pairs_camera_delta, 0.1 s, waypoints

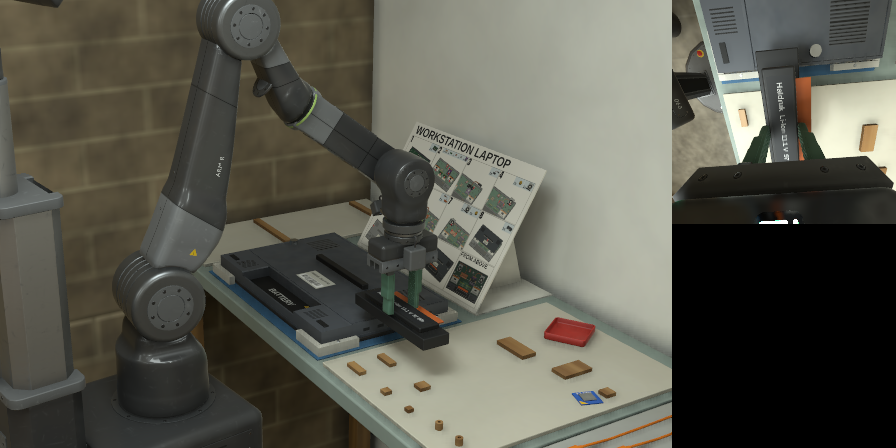R 109 134 1748, -1 94 35, 86 -17 48, 40. Base. Camera 827, 1 -94 -34

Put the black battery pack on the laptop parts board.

position x=+43 y=+44 z=-31 rotation rx=-0.2 ry=+0.1 rz=-0.2 grip=-10 | base forward=+0 left=+0 turn_left=+0.0
